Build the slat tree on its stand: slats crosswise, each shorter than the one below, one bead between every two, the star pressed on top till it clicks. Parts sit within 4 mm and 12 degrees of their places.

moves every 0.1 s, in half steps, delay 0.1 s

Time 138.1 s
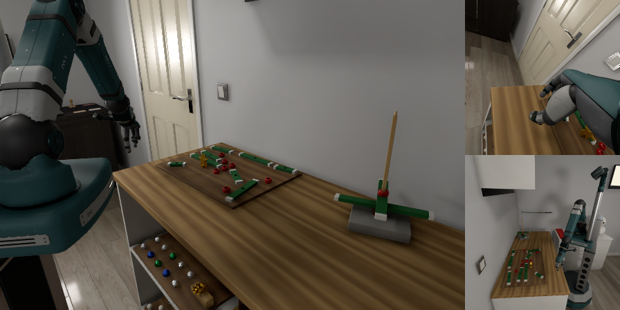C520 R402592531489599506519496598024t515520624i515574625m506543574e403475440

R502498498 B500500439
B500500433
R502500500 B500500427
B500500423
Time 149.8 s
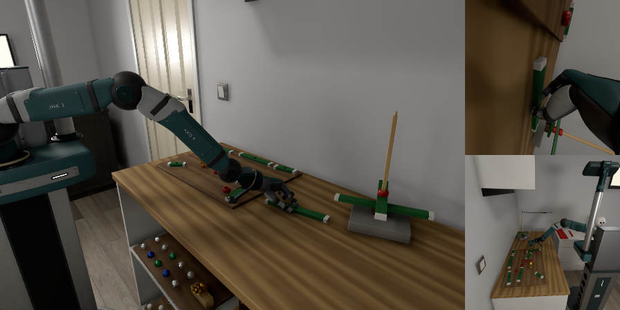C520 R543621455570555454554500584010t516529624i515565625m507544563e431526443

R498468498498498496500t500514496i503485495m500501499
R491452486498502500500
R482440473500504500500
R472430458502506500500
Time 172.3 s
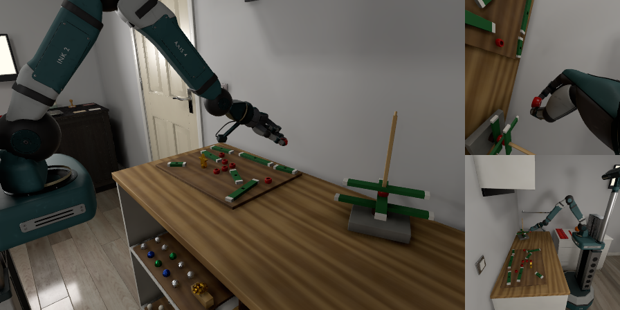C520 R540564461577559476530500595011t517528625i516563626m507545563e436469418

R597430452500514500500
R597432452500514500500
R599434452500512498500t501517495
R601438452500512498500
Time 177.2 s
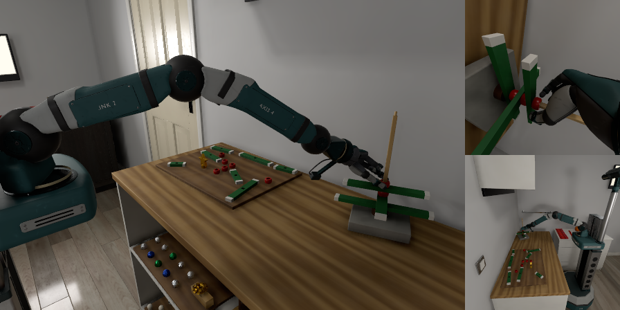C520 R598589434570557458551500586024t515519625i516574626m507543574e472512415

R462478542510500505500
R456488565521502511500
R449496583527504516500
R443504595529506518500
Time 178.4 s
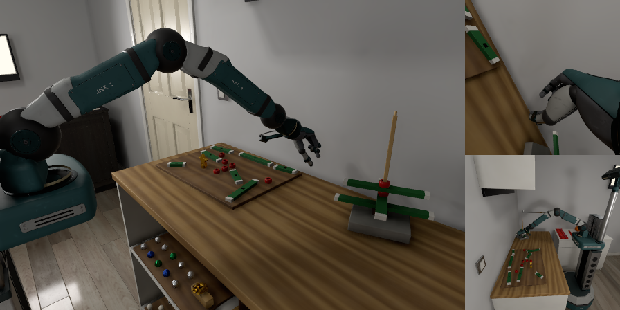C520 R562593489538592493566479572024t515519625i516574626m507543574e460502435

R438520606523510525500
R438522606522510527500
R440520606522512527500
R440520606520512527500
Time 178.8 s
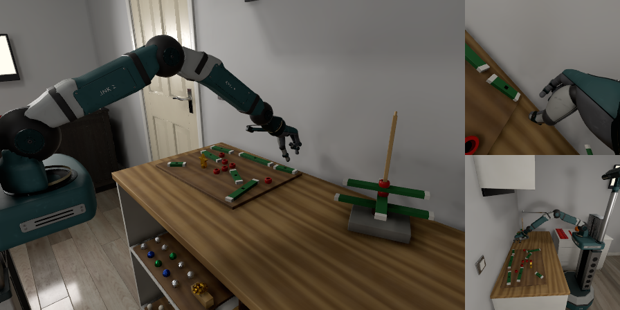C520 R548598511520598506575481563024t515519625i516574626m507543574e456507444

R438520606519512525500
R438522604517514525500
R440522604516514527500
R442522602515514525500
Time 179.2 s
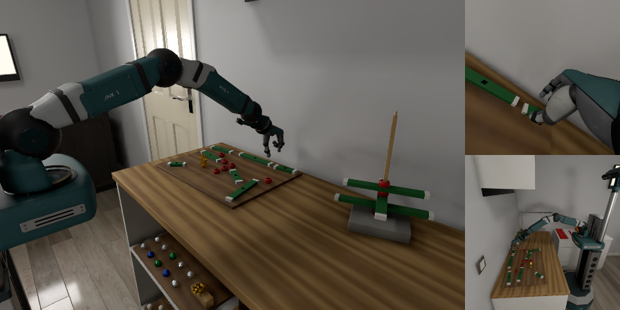C520 R535602534502598518584489553024t515519625i516574626m507543574e453517454

R443522595513514523500
R454516575509512520500
R469510552507508514500
R484504527504504506500
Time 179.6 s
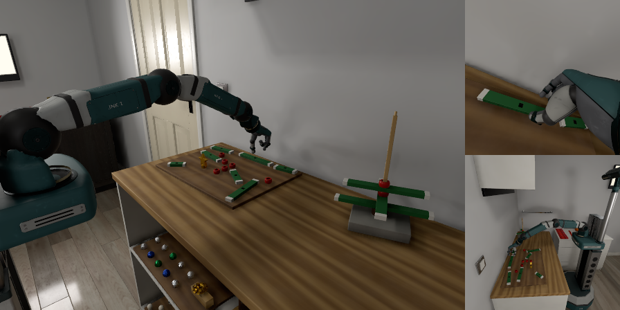C520 R524606552488596526589499545024t515519625i516574626m507543574e449529461

hold
R498498502
hold
hold
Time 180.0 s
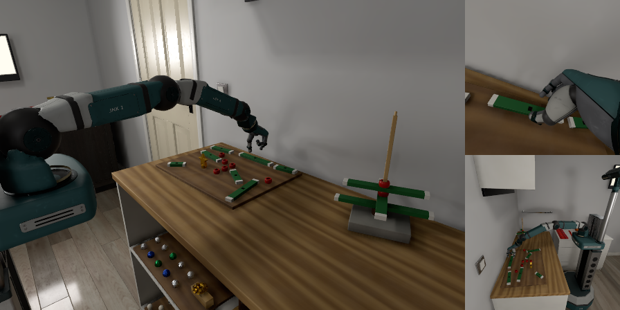C520 R522606554486595528590500544024t515519625i516574626m507543574e449530461

hold
R498524506504504502500
R497546512506506504500
R497554510504504502500
R498544504
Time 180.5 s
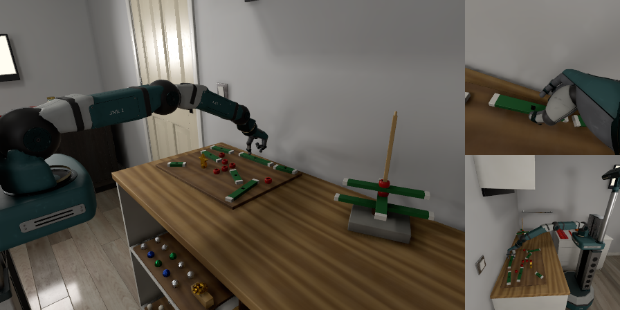C520 R522613556486594530591501541024t515519625i516574626m507543574e449537462

R500526500
R500510500t500507500i500493500
R500504500t500513500i500487500
Rt500512500
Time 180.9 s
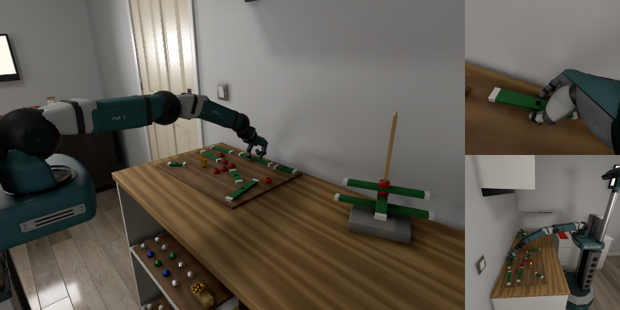C520 R522617556486594531591500541019t515522625i516571626m507543574e449541462

Rt500505499i500494498
Rt501508497i501490496m500500497
R500502500t501510497i502488496
Rt500506498i501494498m500500497
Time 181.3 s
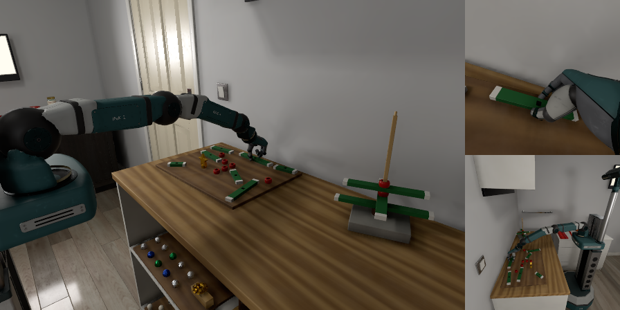C520 R522618556486594531591500541011t515527624i515564625m507543573e449541462

Rm500500497
R500500500502502500500i500495499m500500497
R500500498508508504500m500500497
R500502498514516505500
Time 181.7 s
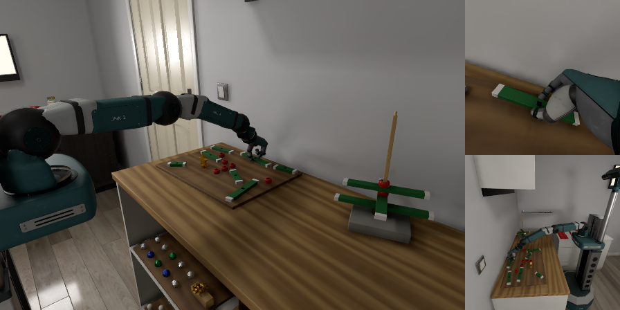C520 R521618556486594532592500540011t515527624i515565625m507543569e449539462

R500504494527526508500m500500497
R498506492537532510500t501507499i501493499m500500497
R498506492543534510500i501493498m500500497
R498508492547532509500t501508498i501491497m500501498
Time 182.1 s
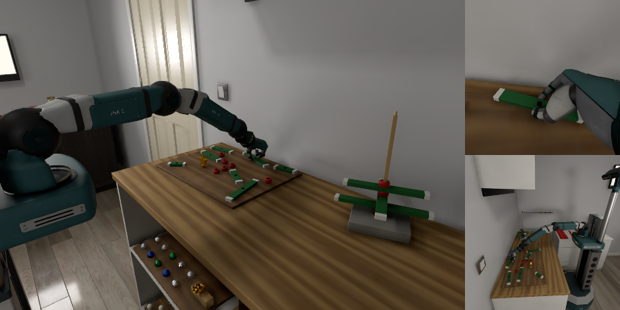C520 R521618556489584554598499521011t515528624i515565626m507543566e449531461

R500508494538524506500t502510498i502490497m500501498
R500504496528514502500t502511497i502489497
R500488498516508501500t501513497i502487497
R502468496t501511497i501489497m500501499
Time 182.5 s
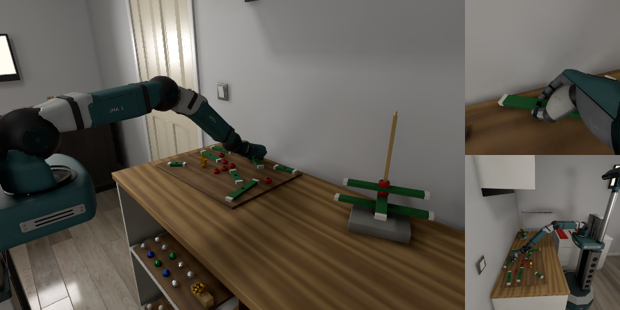C520 R521618555495567574600500506011t516528624i516564625m507544564e449529461

R507452482500502500500t500506499i500494499
R512448463498504500500t501505499
R521438441498506500500t500506498i501494498
R526430424496508500500
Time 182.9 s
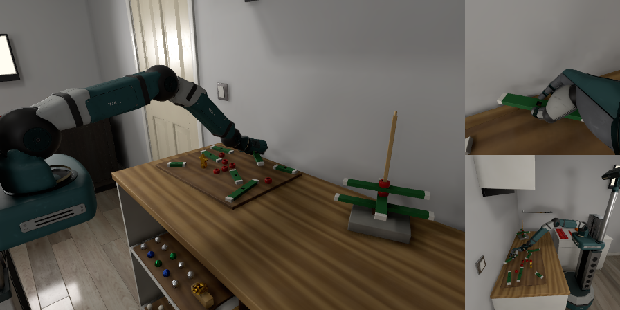C520 R523608550497567575600500503012t515528624i515565626m507545563e449517457

R529426414496510500500t500508498i501492498
R531424410496510500500t501510498i502490498
R535424406494512500500t501512497i502489497
R537426404494512500500t501513497i502487496
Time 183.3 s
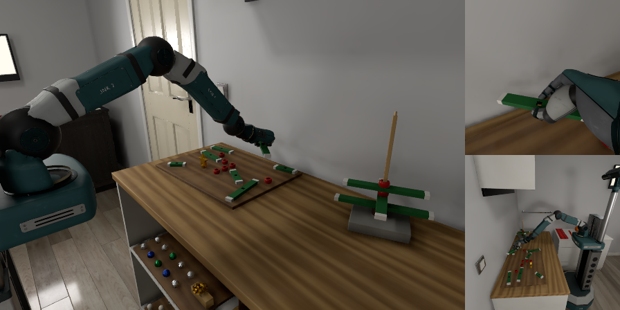C520 R530592532504568573600499496012t515528624i515564625m507545563e449499447

R537428406496512500500t501514496i502486495
R539428406496514500500
R543428403494514502500
R545430403494514502500
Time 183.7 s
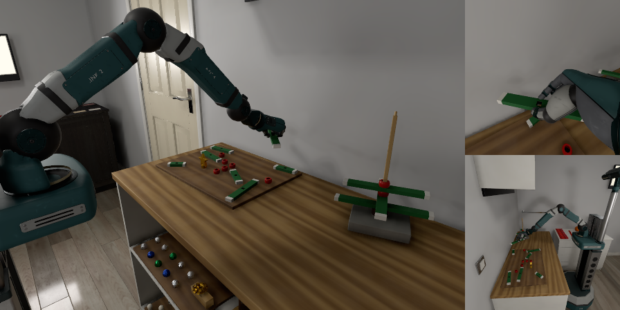C520 R538577511510570570599499486011t515528624i516564625m507545563e447486435

R547430403496514500500
R549434403496514500500
R553436403494514502500
R555436403496516502500t501512497i501489497
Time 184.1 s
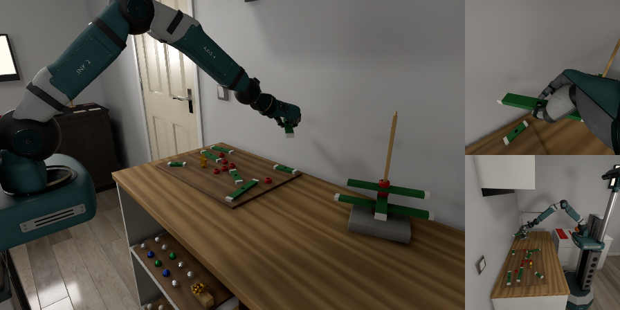C520 R548562491517573567597500475011t515528624i516564625m507545563e445478425

R557438405496516502500t501511498i501491498
R561442404496516500500t501509498i501492498
R565446404496514500500t501507498i501493498
R567450404496514502500t501505499i501494499
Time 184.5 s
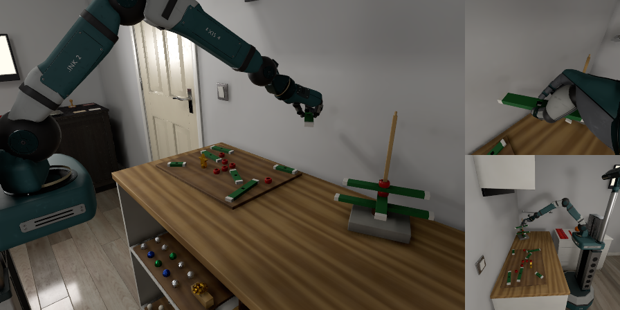C520 R561550471524574562593500464011t515528624i515565625m507545563e446476417

R571452406496514502500
R577456405496514502500t500506499
R583462407496514500500m500499501
R585468411496512500500
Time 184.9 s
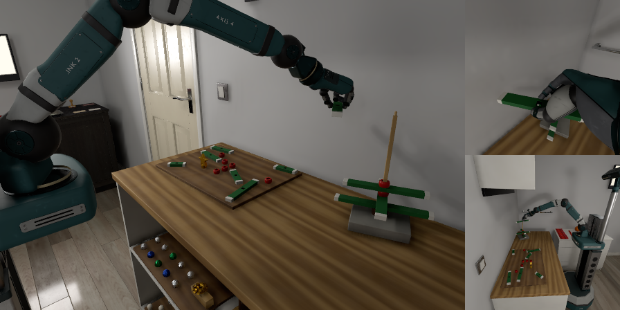C520 R577540452529577557589500455012t515528624i515565626m507545563e453481412

R587476415496512502500t500507498i501493498
R586484423498512502500
R573492440498508500500
R552494461498504498500t501508498i501492498
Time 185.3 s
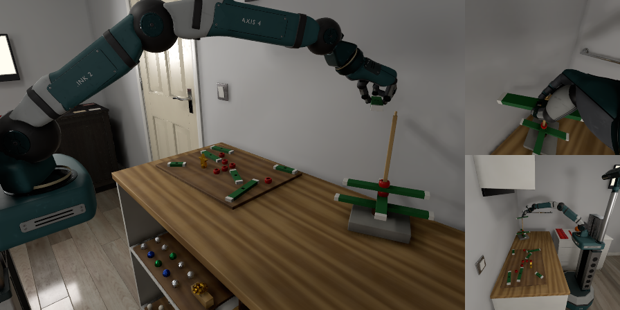C520 R595536435531579553585501448011t515528624i515564625m507544564e466497408

R525496479t501510497i501490497m500501499
Rt501508498i501492498
R500496498t501506499i501494499
hold
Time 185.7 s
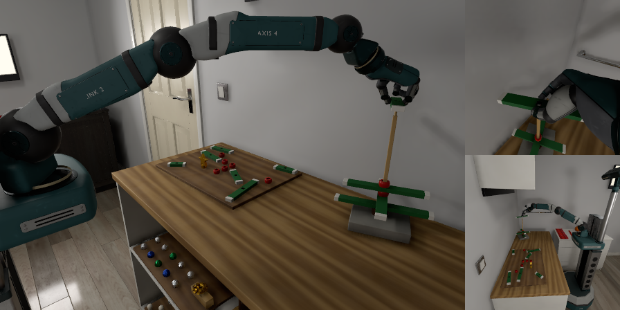C520 R599535432533579552585500447012t515528624i515564625m507545563e469502407

R502500500t500506499m500500501
Ri501494498
hold
R500500500502502500500
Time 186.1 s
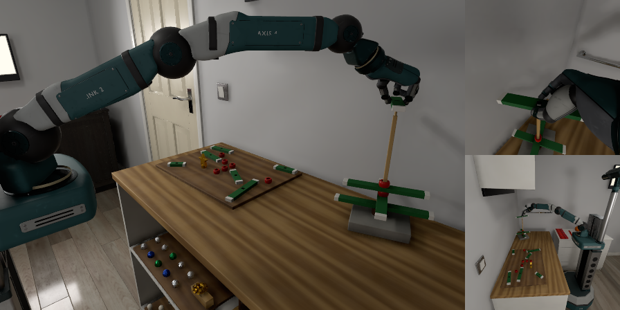C520 R600535432533579552585500447012t515528624i516565625m507545563e469502407

R500512500506504496500
R498524500508506494500
R498526498
R498524498
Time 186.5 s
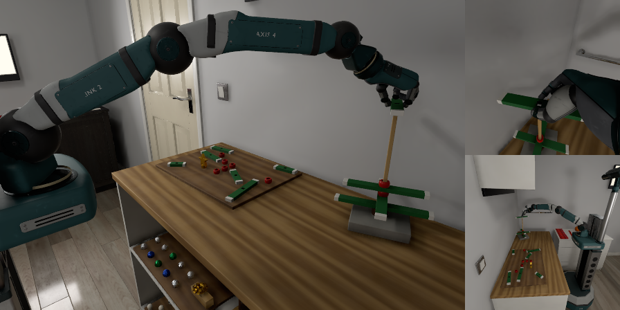C520 R600538432536576554583500444012t515528624i516565625m507545564e467499407

R500522500
R500520500
R500522500
R500530500
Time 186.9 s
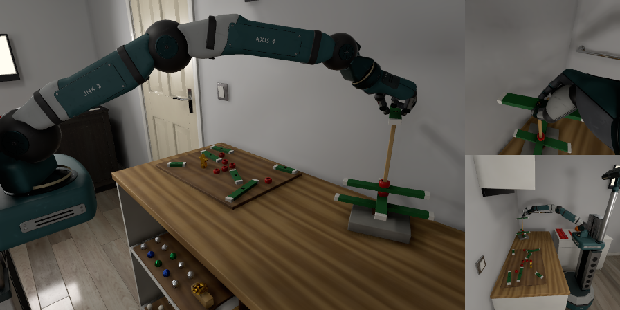C520 R600543432537576554583500444012t515528624i516565625m507545564e467500407

R500552500
R500574500
R500588500
R500592500
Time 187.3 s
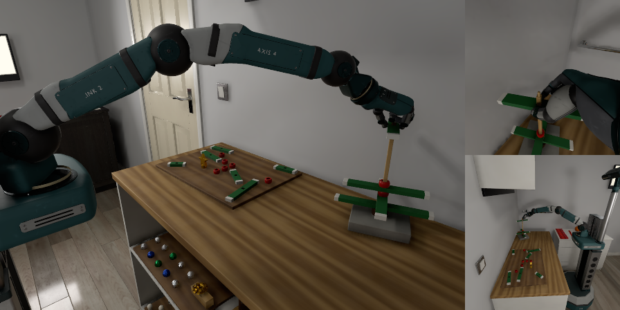C520 R600556432536576554583500444012t515528624i516565625m507545564e469503407

R498594500
R500594500
R500592500
R500582500t501506499
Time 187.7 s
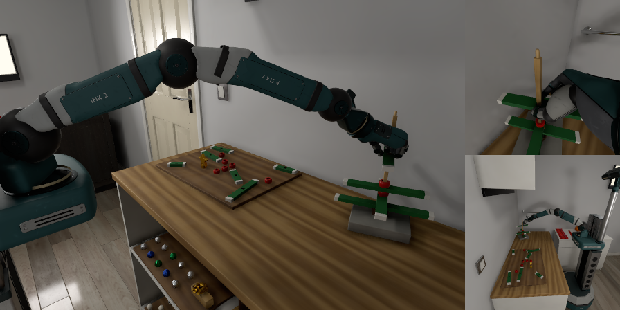C520 R600576432536576554583500444012t515528624i516565625m507545564e472511407

R498558498
R498536498t501504499i500495499
R500516500t500501500i500498500
Rt500499500i500501500
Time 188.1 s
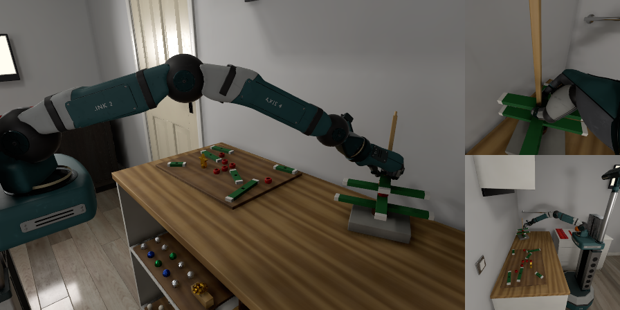C520 R600587432537576554583500444012t515528624i515565625m507545564e474516408

Rt500497500i501503500
Rt500495500i501505500
Rt500493500i500508500m500499505
Ri499506500m499500506
